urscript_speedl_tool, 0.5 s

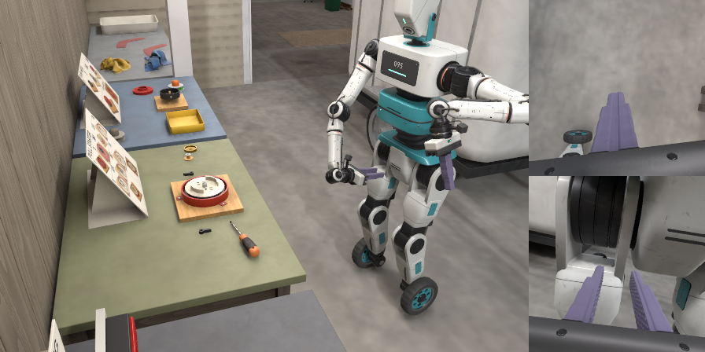R 532 1044 1856, 87 19 46, 46 0 -89, 38. L 605 765 1272, 23 93 -30, -80 0 -61, 0. Base. Camera 1745, 0 50 87, 100 0 0

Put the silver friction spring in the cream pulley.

speedl(in_tool([0.000, 0.000, 0.024, 0.00, 0.00, 0.00]), a=5) # right
rq_move(178) # right
speedl(in_tool([0.000, 0.000, 0.000, 0.00, 0.00, 0.00]), a=5) # left
rq_move(254) # left
set_base([0.000, 0.000, 0.000])
